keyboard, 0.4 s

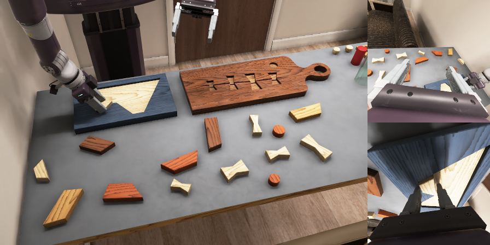R -293 779 776, 42 90 10, -23 0 97, 40. L 20 519 799, -20 48 -86, -98 -9 18, 94. Base. Camera 828, -1 75 66, 100 1 0

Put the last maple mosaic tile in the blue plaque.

R> a3 r30 s8 k1 e8 j1
